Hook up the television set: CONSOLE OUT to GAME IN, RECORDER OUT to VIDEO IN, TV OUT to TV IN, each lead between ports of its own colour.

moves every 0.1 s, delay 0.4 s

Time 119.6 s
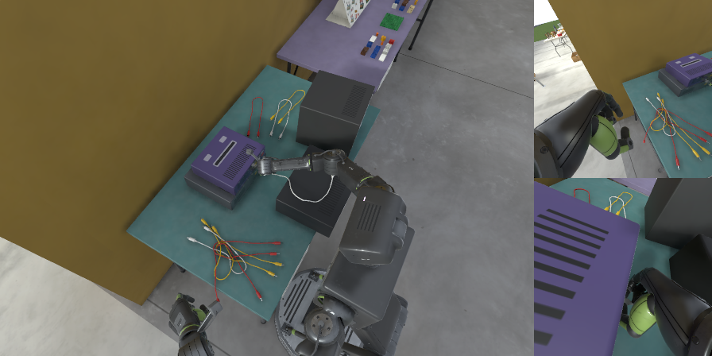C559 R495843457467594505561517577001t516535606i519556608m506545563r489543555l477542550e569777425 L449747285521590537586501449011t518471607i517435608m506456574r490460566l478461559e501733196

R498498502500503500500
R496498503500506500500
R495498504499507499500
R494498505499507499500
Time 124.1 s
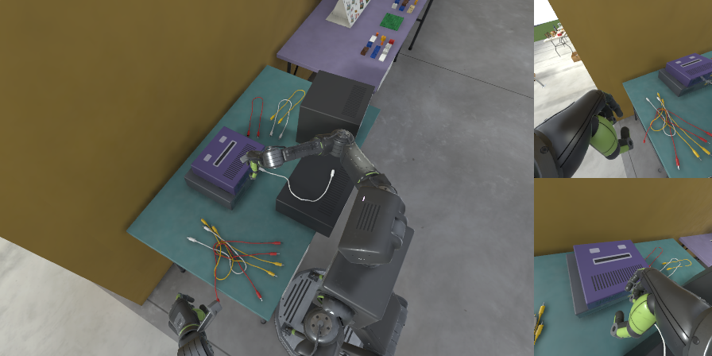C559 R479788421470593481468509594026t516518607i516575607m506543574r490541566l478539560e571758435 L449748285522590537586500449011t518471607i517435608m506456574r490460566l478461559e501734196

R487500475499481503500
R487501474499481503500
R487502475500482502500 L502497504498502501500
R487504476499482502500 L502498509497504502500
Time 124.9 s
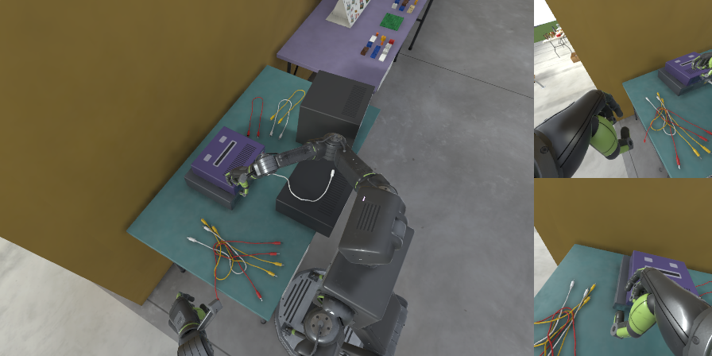C559 R466789398480592466422506562026t516518607i516575607m506543574r490541566l478539560e563760431 L449747286521591534584500446011t518471607i517435608m506456574r490460566l478461559e498734198

R488514476498482502500 L502546519497504502500
R488518477498482502500 L502546520497504502500
R490522480499483502500 L502545520497504502500
R491524482499484502500 L502545520497504503500
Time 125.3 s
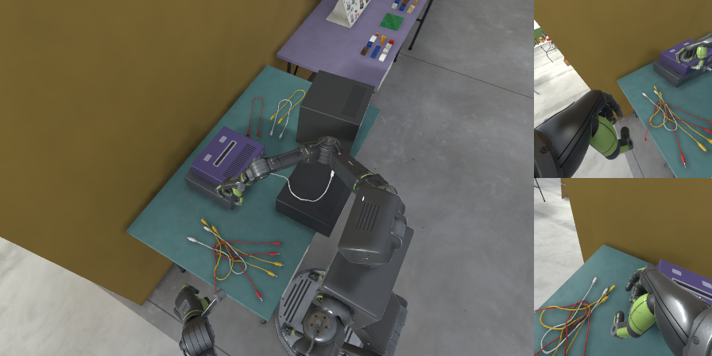C559 R460793387488591460408505538026t516518607i516575607m506543574r490541566l478539560e558762428 L449766295521594527580499440011t518471607i517435608m506456574r490460566l478461559e494737200

R492528484498486502500 L502545520497504503500
R494530487499487502500 L502544519497503502500
R496532489499488501500 L501545519497503502500
R496532490499490501500 L501545519497504503500
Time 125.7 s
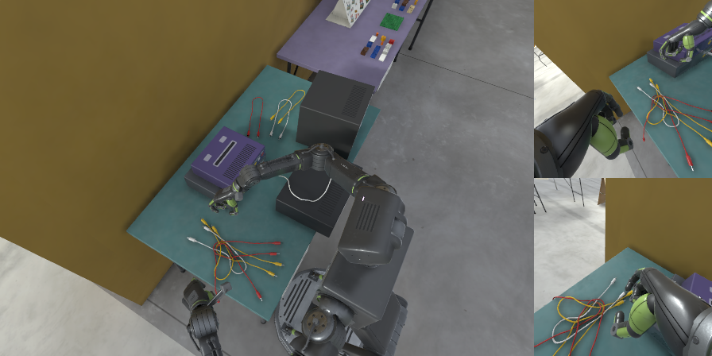C559 R454803377497590457401503512026t516518607i516575607m506543574r490541566l478539560e552767422 L449787303520596521576498435011t518471607i517435608m506456574r490460566l478461559e487744206

R496533491499490501500 L502545520497504503500
R497531492499491501500 L501544520498504503500e489524521
R498530493499491501500 L501545520497504503500
R498529494500492501500 L501544518497504503500
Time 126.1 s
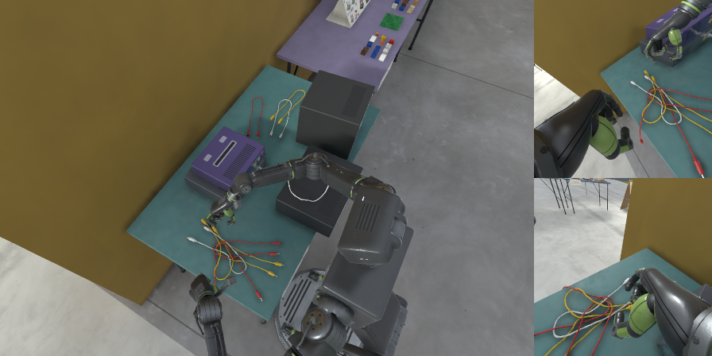C559 R452815373504589455400502496026t516518607i516575607m506543574r490541566l478539560e548772417 L450805310519597516572497431011t518471607i517435608m506456574r490460566l478461559e482751211

R498527495500493501500 L502544515497504503500
R499524496500494501500 L501541512498503503500
R500519498500495500500 L501533507499502502500
R501515499500496500500 L502525503499501501500
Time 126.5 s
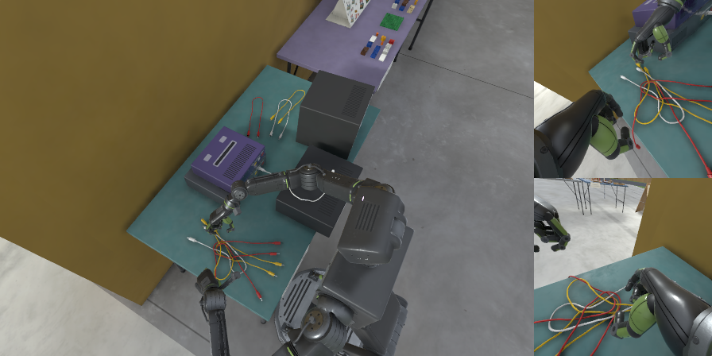C559 R450831369510589455402501480026t516518607i516575607m506543574r490541566l478539560e543779407 L450828320516598509567496426011t518471607i517435608m506456574r490460566l478461559e477765223

R501507500 L501512501
R502501500 L501503500
hold
hold
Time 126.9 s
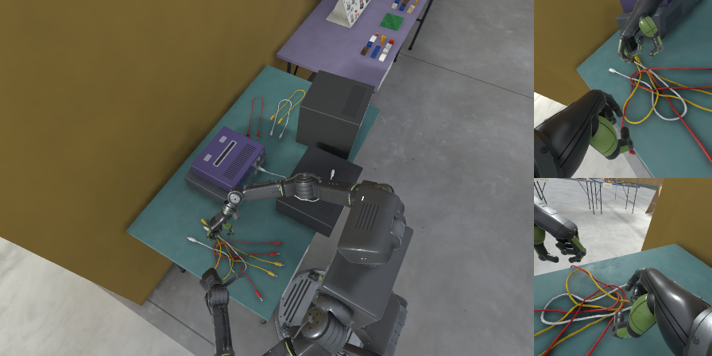C559 R449840368513588455404501473026t516518607i516575607m506543574r490541566l478539560e540782400 L450843323514599506564496423011t518471607i517435608m506456574r490460566l478461559e477773228

hold
hold
hold
R501498500
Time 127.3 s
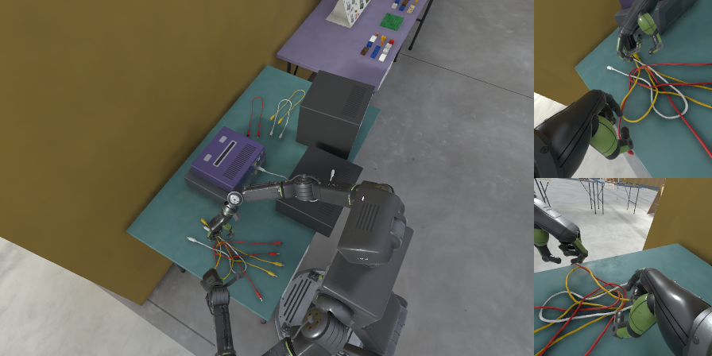C559 R449841368513589455404500472026t516518607i516575607m506543574r490541566l478539560e539782399 L450845323513599506564496424011t518471607i517435608m506456574r490460566l478461559e477774229

L501498501
R501498501
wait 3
R501502495
R501506491499500500500
R501510489
R501511490
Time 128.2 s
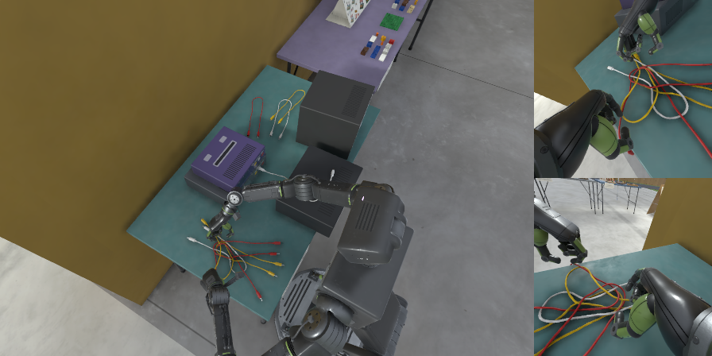C559 R449841368513589455404500472026t516518607i516575607m506543574r490541566l478539560e539782399 L450845323513599506564496424011t518471607i517435608m506456574r490460566l478461559e477774229

R502511494
R502509499500500501500
R501506500
R501504500
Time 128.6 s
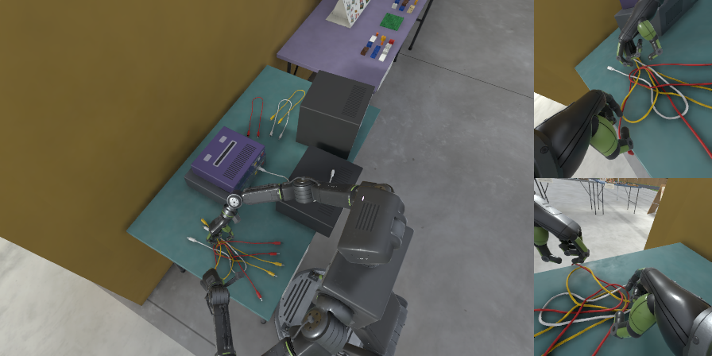C559 R449845364513588455404500472026t516518607i516575607m506543574r490541566l478539560e538784395 L450845323513599506564496424011t518471607i517435608m506456574r490460566l478461559e477774229

R502502500
R502500500
hold
hold
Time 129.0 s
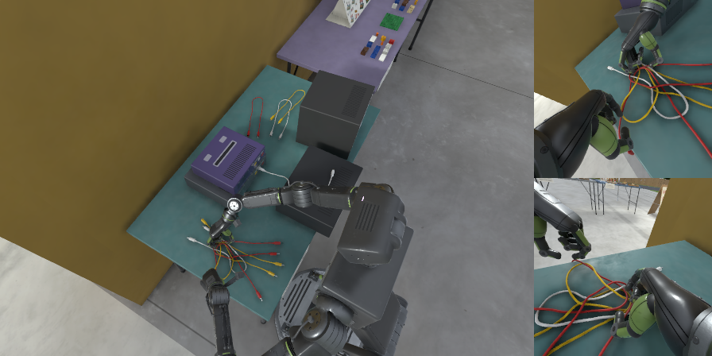C559 R449849363513588455404500472026t516518607i516575607m506543574r490541566l478539560e537785392 L450845323513599506564496424011t518471607i517435608m506456574r490460566l478461559e477774229

Rt500505500i500495500
Rt500507498i501493498m500500499r500500499l501500499
R502498500t501514496i502487495m500500497r500500497l501500497
Rt502517494i503485493
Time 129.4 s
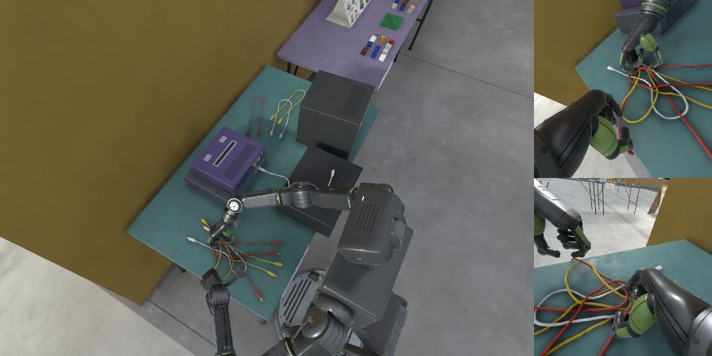C559 R449850363513588455404500472026t516518607i516575607m506543574r490541566l478539560e537785392 L450845323513599506564496424011t518471607i517435608m506456574r490460566l478461559e477774229

Rt501514496i502488496m500500497r500500497l501500497
Rt500506500i500495500m500500497r500500497l501501497
R502499501t500499502i499501503m500500497
R502500501t500494503i499504504m500500497r500500497l500500498
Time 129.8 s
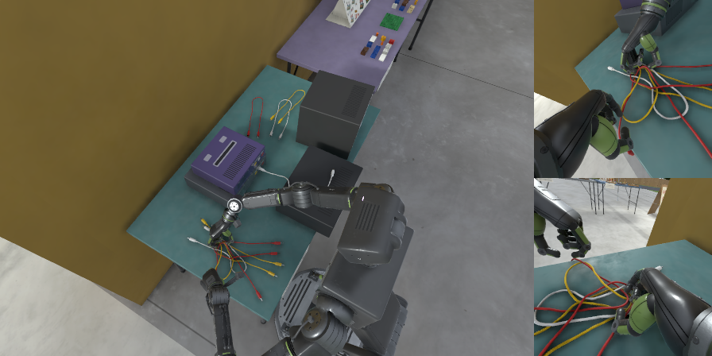C559 R449850363513588455404500472012t517528604i518566605m506543572r490541564l479539558e537785392 L450845323513599506564496424011t518471607i517435608m506456574r490460566l478461559e477774229

R502501500t500494503i499505504m500500497l500500498
Ri499502502m500501500r500501500l500501500
R502499500t500499501m500501503r500501502l500500502
Rm500500505r500500504l500500504
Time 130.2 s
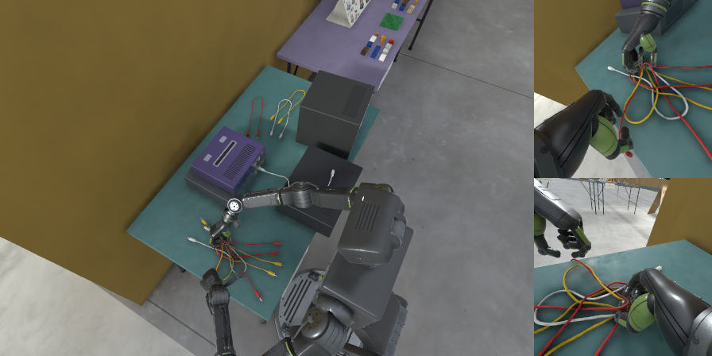C559 R449850363513588455404500472000t518536604i519560605m507543568r490540561l479540555e537785392 L450845323513599506564496424011t518471607i517435608m506456574r490460566l478461559e477774229

Rm500500504
Rm500500503r500500503l501500503
Rr500500502
hold
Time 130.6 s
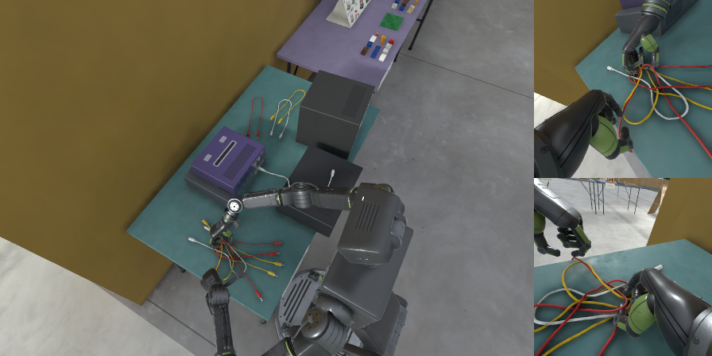C559 R449850363513588455404500472007t518532606i518563607m507544569r490541561l479540555e537785392 L450845323513599506564496424011t518471607i517435608m506456574r490460566l478461559e477774229

Rm500500501
hold
R502499500
R502500500
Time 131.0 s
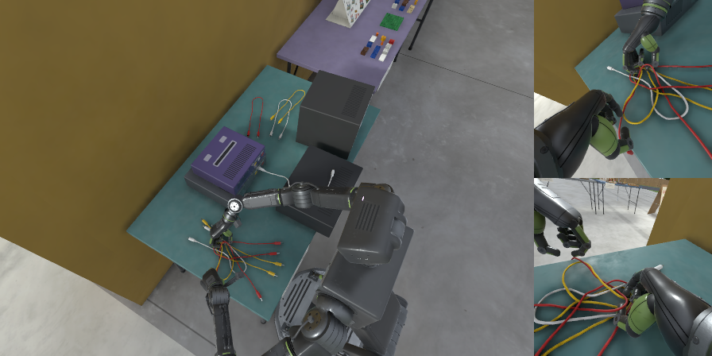C559 R449850363513588455404500472006t518532606i518563607m507544572r490541564l479540558e537785392 L450845323513599506564496424011t518471607i517435608m506456574r490460566l478461559e477774229

R501502500
R501502500
R502501500
R502502500
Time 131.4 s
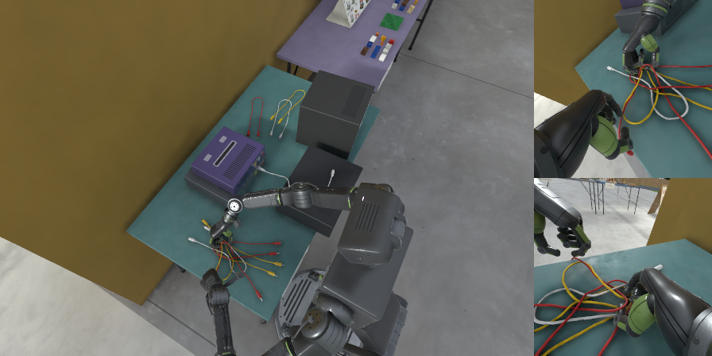C559 R449850363513588455404500472006t518532606i518563607m507543573r490541565l479540559e537785392 L450845323513599506564496424011t518471607i517435608m506456574r490460566l478461559e477774229

R501499500
hold
R502499500
hold
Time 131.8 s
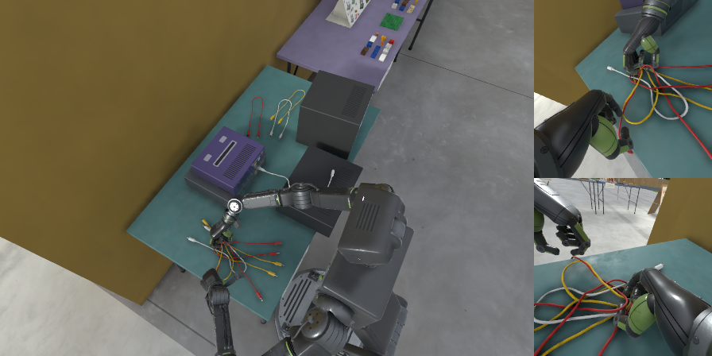C559 R449851363513588455404499472006t518532606i518563607m507543573r490541565l479540559e536785391 L450845323513599506564496424011t518471607i517435608m506456574r490460566l478461559e477774229

hold
hold
hold
hold
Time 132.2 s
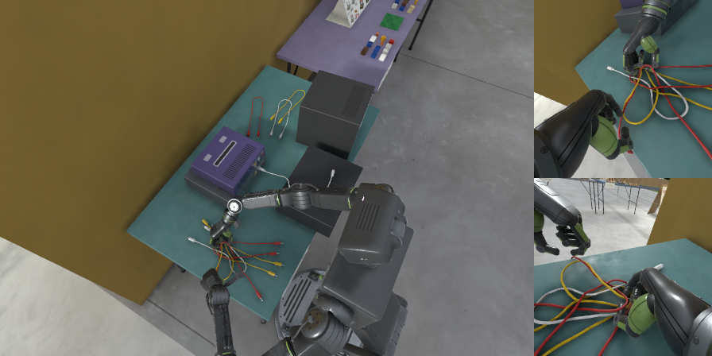C559 R449851363513588455404500472006t518532606i518563607m507543573r490541565l479540558e536785391 L450845323513599506564496424011t518471607i517435608m506456574r490460566l478461559e477774229

hold
hold
hold
Rt500497501i500502501
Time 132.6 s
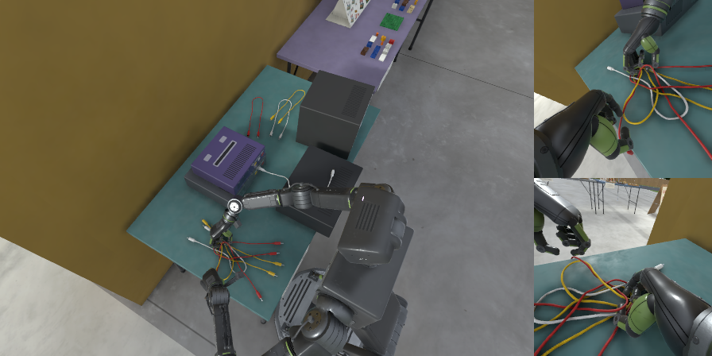C559 R449851363513588455404500472006t518532606i518563607m507543573r490541565l479540559e537785391 L450845323513599506564496424011t518471607i517435608m506456574r490460566l478461559e477774229

R502498500t499493501i499507500m500500501r500500501l500500501
Rt499490502i499510500
Rt499490501i499509500
Rt499492500i499507500l500499501
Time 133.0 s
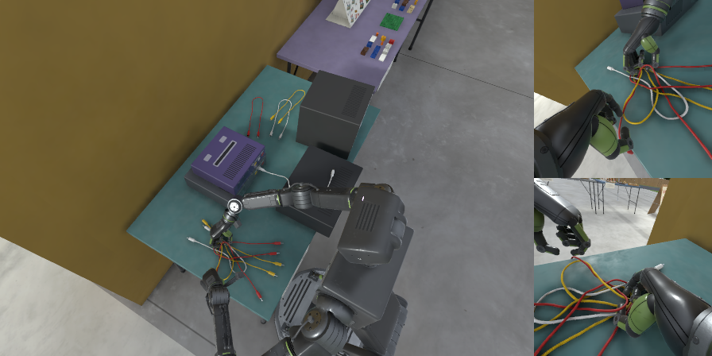C559 R449851363513588455404500472006t518532606i518563607m507543573r490541565l479540559e537785391 L450845323513599506564496424011t518471607i517435608m506456574r490460566l478461559e477774229

Rt499493500
Rt499494500i499505501
Rt499495500i499504501
Rt500499500i500500501l500500499
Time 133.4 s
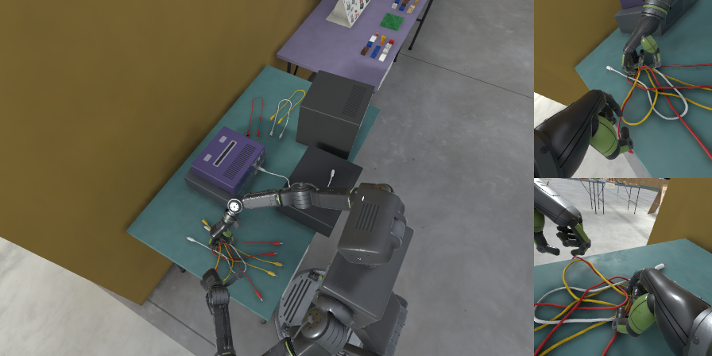C559 R449851363513588455404500472018t517524606i517571607m507543574r490541566l479539559e537785391 L450845323513599506564496424011t518471607i517435608m506456574r490460566l478461559e477774229

Rt500503500i500496500m500500498r500500498l500501498
Rt500506499i501494498m500500497r500500497l501500497
R501499500t500506499i501494498m500500497r500500497l501501497
Rt500501500i500499500m500500497r500500497
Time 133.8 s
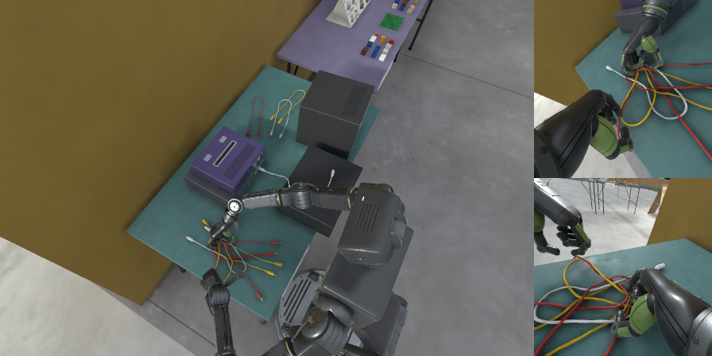C559 R449851363513588455404500472024t516519606i517573607m507543574r490541566l479539560e537785391 L450845323513599506564496424011t518471607i517435608m506456574r490460566l478461559e477774229

R501499500t500499501i500502502m500500497r500500497l500500498
R502500500m500500499r500500499l500500499
R502500500m500500502r500500502l500500501
Rm500500503l500500502
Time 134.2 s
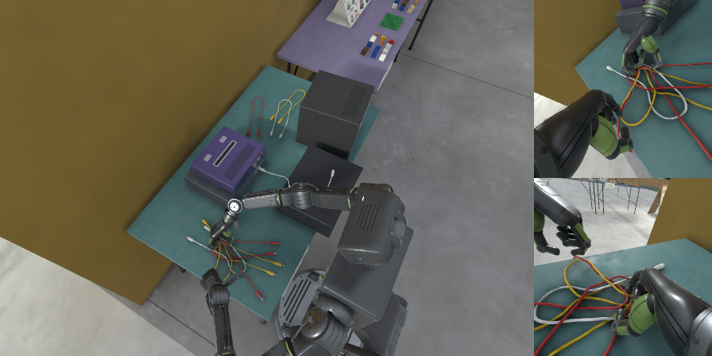C559 R449851363513588455404500472018t517523606i517568606m507544571r490540563l479539557e537785391 L450845323513599506564496424011t518471607i517435608m506456574r490460566l478461559e477774229

Rm500500503r500500503l500500502
Rl500500502
hold
Rm500500501
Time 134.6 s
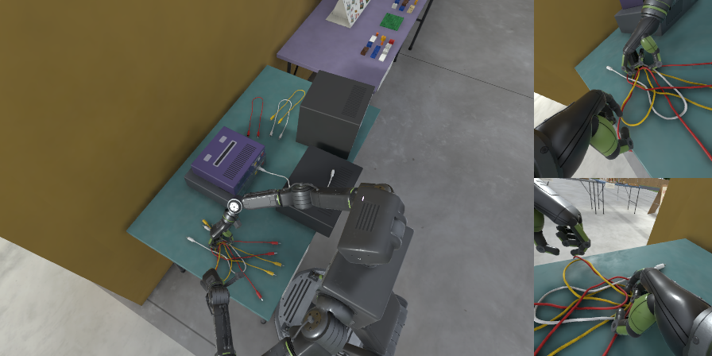C559 R449851363513588455404500472019t517523606i517570608m507543570r490540562l479540556e536785391 L450845323513599506564496424011t518471607i517435608m506456574r490460566l478461559e477774229

hold
hold
hold
hold
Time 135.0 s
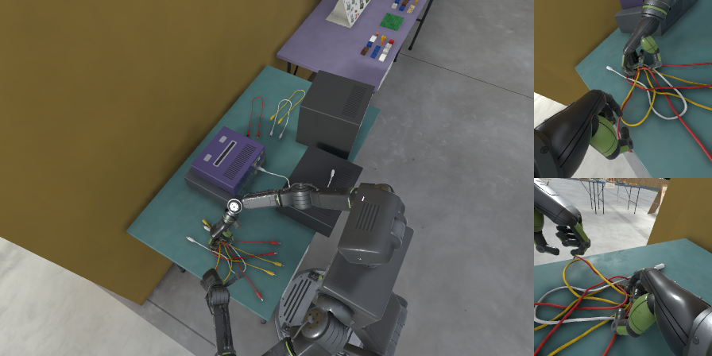C559 R449851363513588455404500472019t517523606i517570608m507543572r490540565l479539558e536785391 L450845323513599506564496424011t518471607i517435608m506456574r490460566l478461559e477774229

hold
hold
hold
hold
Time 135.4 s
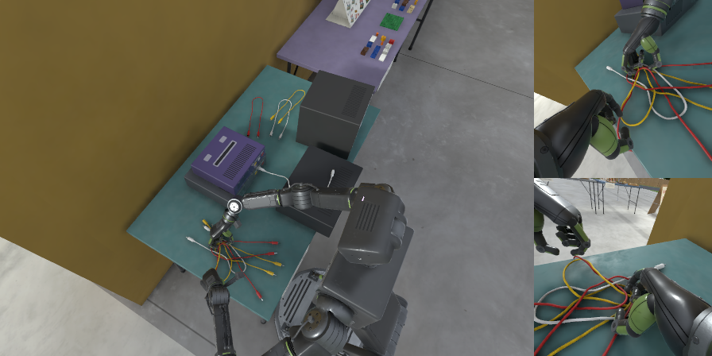C559 R449851363513588455404500472019t517523606i517570608m507543573r490540565l479539559e536785391 L450845323513599506564496424011t518471607i517435608m506456574r490460566l478461559e477774229

hold
hold
hold
hold
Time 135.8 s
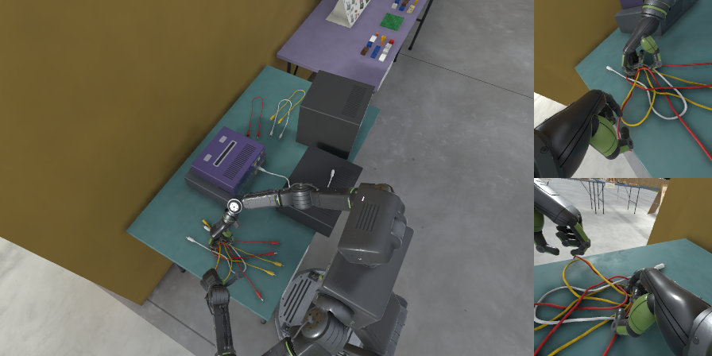C559 R449851363513588455404500472019t517523606i517570608m507543573r490540565l479539559e536785391 L450845323513599506564496424011t518471607i517435608m506456574r490460566l478461559e477774229

L506500503
L510501506
L513503508
L514504508
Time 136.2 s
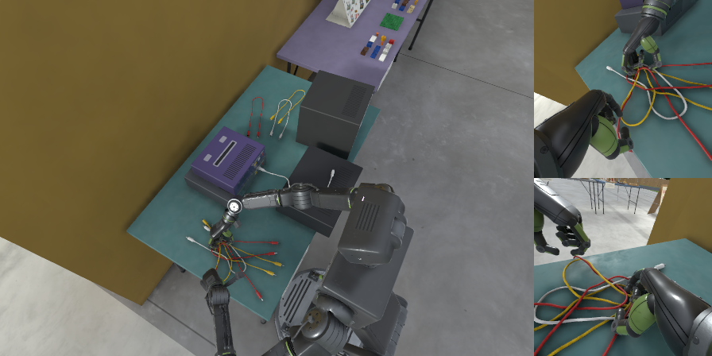C559 R449851363513588455404500472019t517523606i517570608m507543573r490540565l479539559e536785391 L450845323513599506564496424011t518471607i517435608m506456574r490460566l478461559e477774229

L512507507
L507508504
L503509501500501501500
L501507501
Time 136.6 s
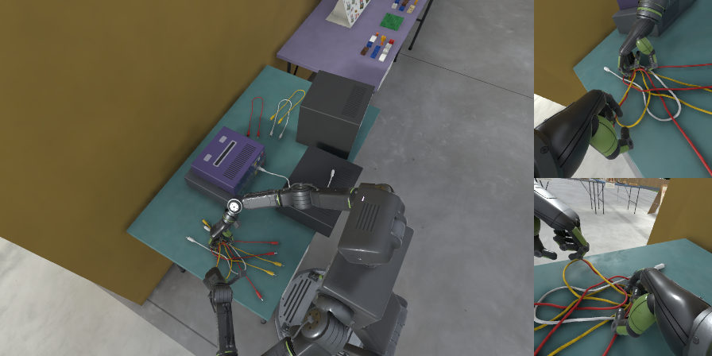C559 R449851363513588455404500472019t517523606i517570608m507543573r490540565l479539559e536785391 L454846325513599506564496424011t518471607i517435608m506456574r490460566l478461559e478777231

L501505501
L501503500
L501501500
L501500500
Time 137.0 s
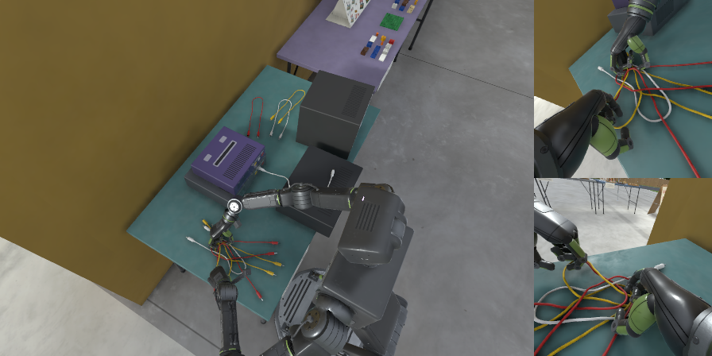C559 R449851363513588455404500472019t517523606i517570608m507543573r490540565l479539559e536785391 L456849327513599506564496423011t518471607i517435608m506456574r490460566l478461559e479779232

hold
hold
hold
L501500500
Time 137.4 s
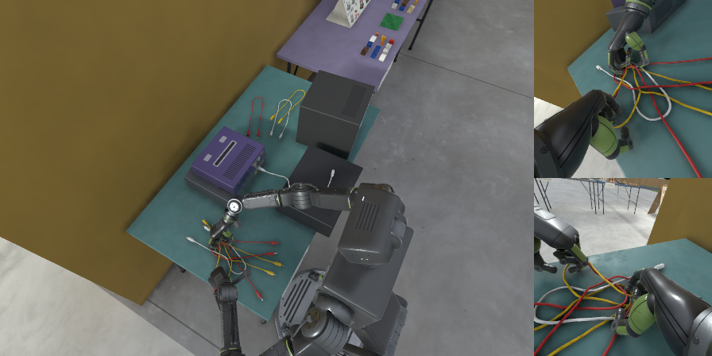C559 R449851363513588455404500472019t517523606i517570608m507543573r490540565l479539559e536785391 L456851327513599506564497423011t518471607i517435608m506456574r490460566l478461559e479780232

L501502500
L501502501
L502502501
L501502500
L501503500
L501503500
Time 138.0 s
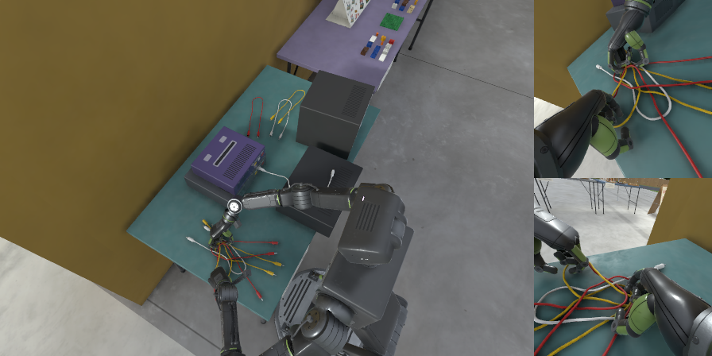C559 R449851363513588455404500472019t517523606i517570608m507543573r490540565l479539559e536785391 L456852327513599506564497423011t518471607i517435608m506456574r490460566l478461559e479780233

L501502500
R501499500 L501499500
hold
hold
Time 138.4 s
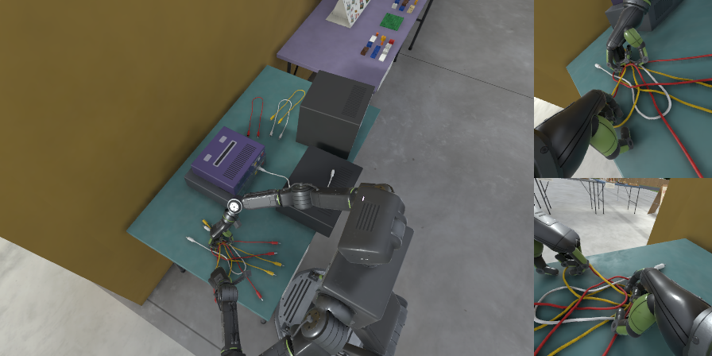C559 R449851363513588455404500472019t517523606i517570608m507543573r490540565l479539559e536785391 L456854327512599506564497423011t518471607i517435608m506456574r490460566l478461559e479781233

R502499500
hold
hold
Ri500499500
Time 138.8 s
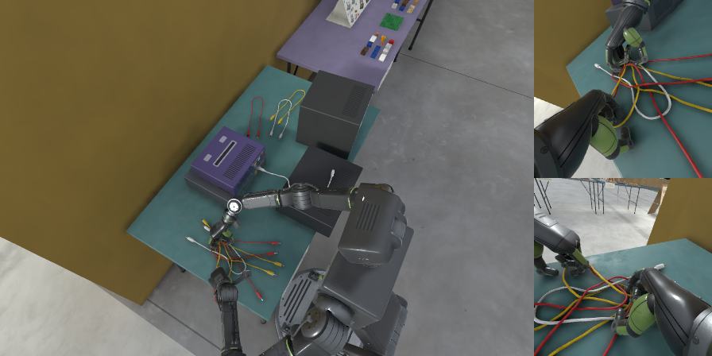C559 R449851363513588455404500472019t517523606i517570608m507543573r490540565l479539559e536785390 L456854327512599506564497423011t518471607i518435608m506456574r490460566l478461559e479781233

hold
hold
Lt500498500i500502501
Lt500495500i501505500
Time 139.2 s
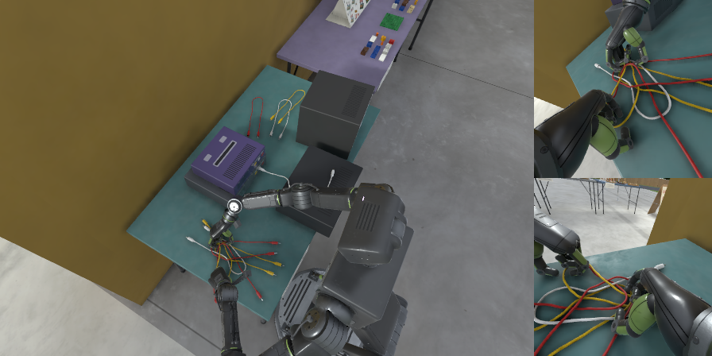C559 R449851363513588455404500472019t517523606i517570608m507543573r490540565l479539559e536785391 L456854327512599506564497423011t518471607i518435608m506456574r490460566l478461559e479781233

hold
Li501505500
Lt500498500i500505500
Li500505500
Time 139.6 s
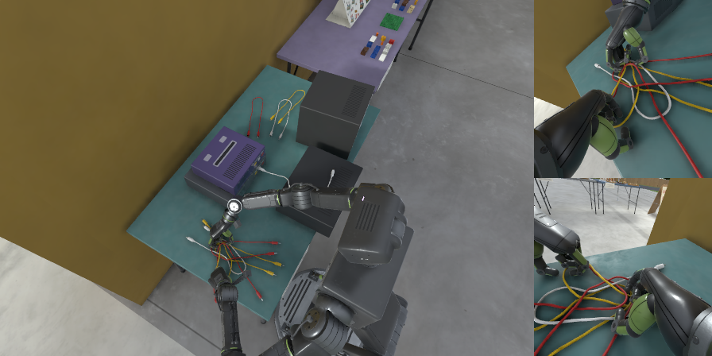C559 R449851363513588455404500472019t517523606i517569608m507543573r490540565l479539559e536785391 L456854327512599506564497423010t518471607i518435608m506456574r490460566l478461559e479781233

Lt500498500i500505500
Lt500497500i501505500
Lt500497500i501505500
Lt500497500i501505500
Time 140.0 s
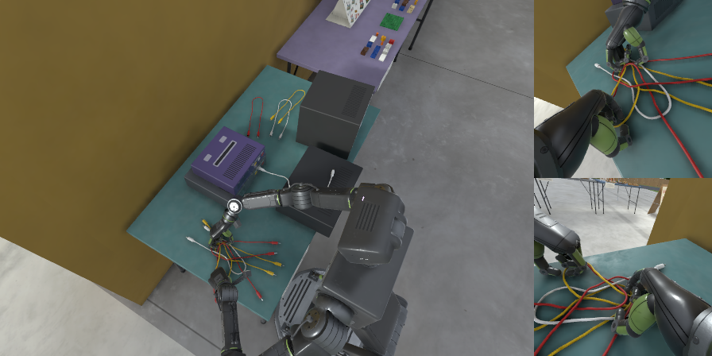C559 R449851363513588455404500472019t517523606i517569608m507543573r490540565l479539559e536785391 L456854327512599506564497423002t518466607i519442608m506456574r490460566l478461559e479781233

Lt500497500i500505499
Lt500495499
Lt501495497i501505496m500500499
Lt502487493i503511492m500500497r500500498l501499498
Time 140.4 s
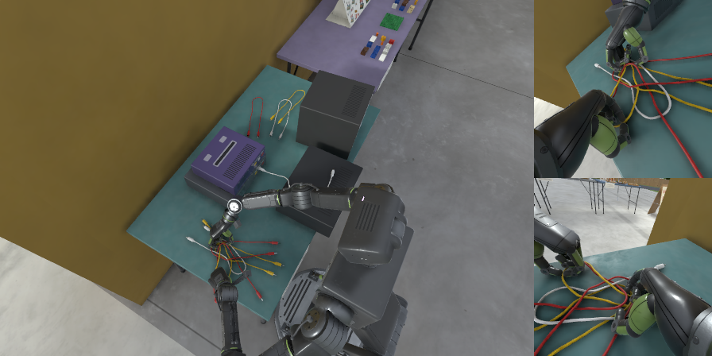C559 R449851363513588455404500472019t517523606i517569608m507543573r490540565l479539559e536785391 L456854327513599506564497423000t517464607i519448608m506456574r490460566l478461559e479781233

Lt503481488i504517487r500500497
Lt503481488i504517487m500500497r500500497l501500497
Rt499500500 Li504517487m500500497r500500497l500500498
Lm500500497r500500497l500500498
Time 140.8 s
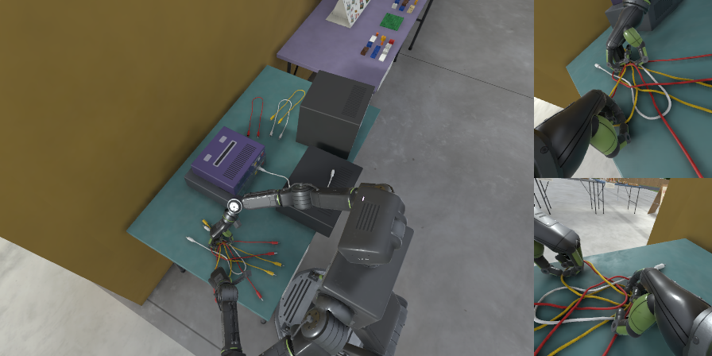C559 R449851363513588455404500472019t517523606i517569608m507543573r490540565l479539559e536785391 L456854327513599506564497423000t517463607i519449608m506456574r490460566l478461559e479781233

L502500500m500500497r500500497l500500498
Lm500500497r500500497l500499498
Lm500500497l500499498
Lm500500497r500499497l500499498
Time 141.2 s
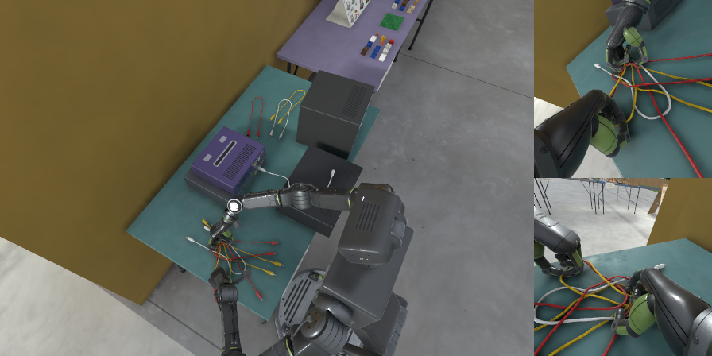C559 R449851363513588455404500472019t517523606i517569608m507543573r490540565l479539559e536785391 L456854327513599506564497423000t518461606i519450608m507456570r490460562l479460556e479781233

Lm500500497l500499498
L502497499l500499498
L503493497m500499498r499499499
L504491493
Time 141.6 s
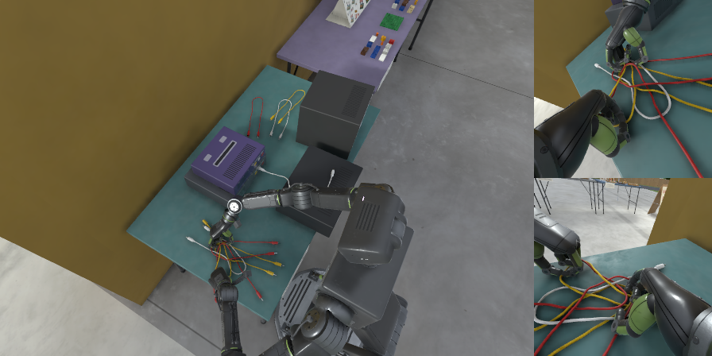C559 R449851363513588455404500472018t517523606i517569608m507543573r490540565l479539559e536785391 L456854327512599506564497423000t518461606i519450608m507456566r491460559l479459553e480781233

L506492488t502484490i503515489r499499499
L508495482t501488493i502511492m500500499r500499499l500499499
L510496477t501491495i502509494
L511496475r500498499
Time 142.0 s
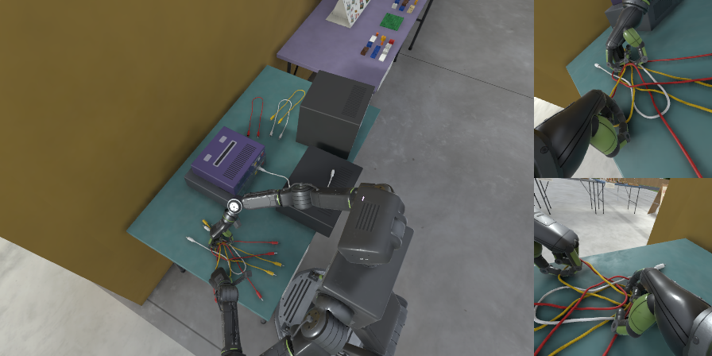C559 R449851363513588455404500472019t517523606i517569608m507543573r490540565l479539559e536785391 L457853326513599506564497423000t518461606i519450608m507456563r490459557l478458551e480780232

L511494474r500499500
L510493474t502489493i503511492m500500501l500501500
L510492474t502487492i503513491
Rt499500500 L510490475t502485490i503515489
